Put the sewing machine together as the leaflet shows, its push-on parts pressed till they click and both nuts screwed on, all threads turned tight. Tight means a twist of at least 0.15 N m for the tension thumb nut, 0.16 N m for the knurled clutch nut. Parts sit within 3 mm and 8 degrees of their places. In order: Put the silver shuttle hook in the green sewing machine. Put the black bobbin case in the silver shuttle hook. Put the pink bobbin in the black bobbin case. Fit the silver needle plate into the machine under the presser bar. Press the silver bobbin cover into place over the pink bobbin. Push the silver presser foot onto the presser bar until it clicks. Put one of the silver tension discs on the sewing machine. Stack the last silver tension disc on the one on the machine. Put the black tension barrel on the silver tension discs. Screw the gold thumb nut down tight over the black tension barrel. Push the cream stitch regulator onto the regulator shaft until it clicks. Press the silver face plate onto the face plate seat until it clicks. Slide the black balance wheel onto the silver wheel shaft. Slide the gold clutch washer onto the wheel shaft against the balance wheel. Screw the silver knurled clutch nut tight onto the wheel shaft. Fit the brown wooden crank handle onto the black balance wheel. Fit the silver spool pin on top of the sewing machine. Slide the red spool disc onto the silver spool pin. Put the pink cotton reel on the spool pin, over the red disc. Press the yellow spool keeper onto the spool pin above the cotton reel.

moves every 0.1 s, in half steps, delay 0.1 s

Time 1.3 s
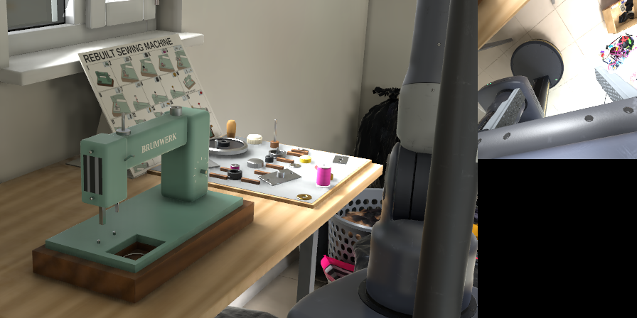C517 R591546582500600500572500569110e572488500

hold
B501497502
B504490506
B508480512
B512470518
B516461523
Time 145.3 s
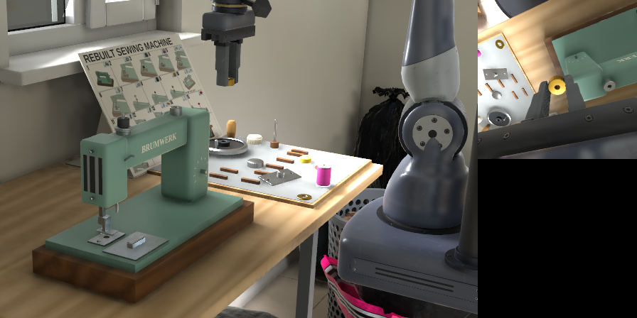C517 R498568595501600501450501413025e578488576

R432474423498494500500
R432480421
R432486421
R430494421
R432502423
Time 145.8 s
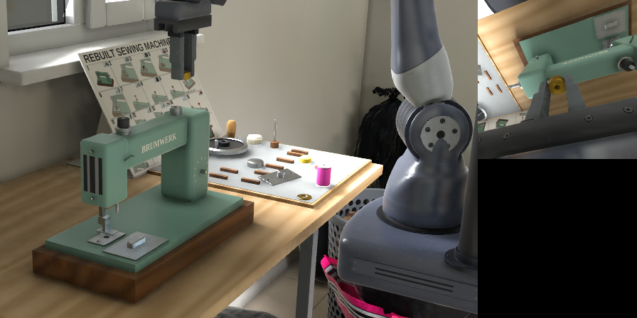C517 R479562573501600500454501411025e564491574

R434510423
R438516427
R447522436
R458526447
R473522466
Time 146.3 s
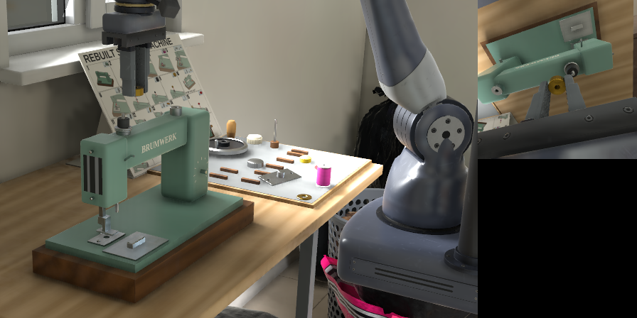C517 R462566553501600500454501411025e546499567

R486514481
R496504494
hold
hold
hold
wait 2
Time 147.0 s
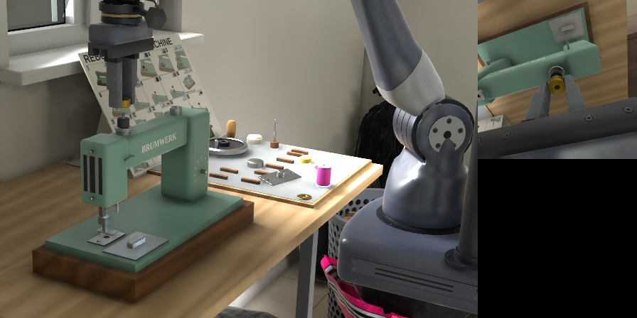C517 R459569549500600500454500411025e541502565

R504498504
hold
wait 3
R504500500
R504504500
R502506502500500502500
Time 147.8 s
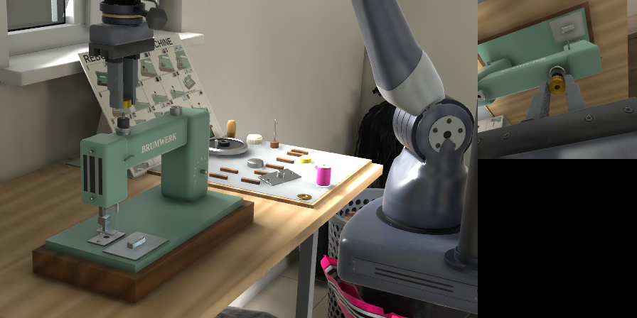C517 R459569549500600500454500411025e541502565

R502506502
R504506502
R502508500
R502508502
R502508502
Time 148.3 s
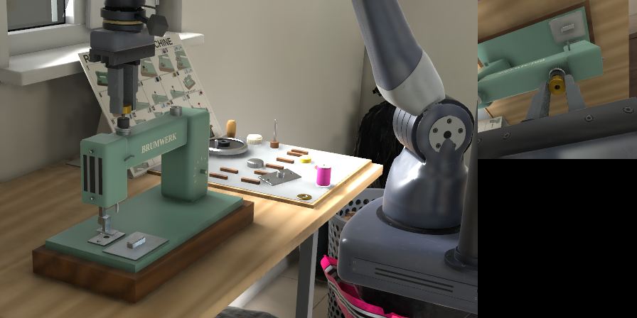C517 R459572549500600500454500411025e542502565

R502504502
R502502502
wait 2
R502500502
R502502502
R502504502500520500500
R502504502500558500500
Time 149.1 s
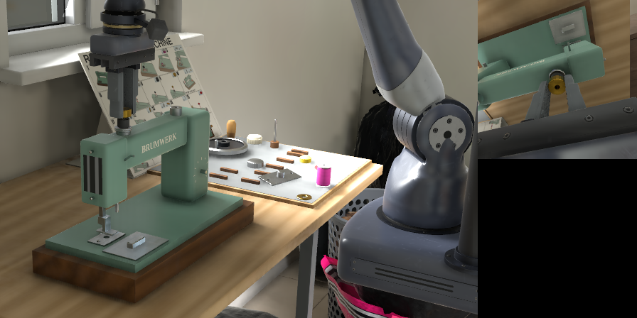C517 R459573549500600500454500411024e541502565

R502504502498586500500
R502502502498594500500
R502502502500594500500
R502502502500594500500
R502504502498598500500
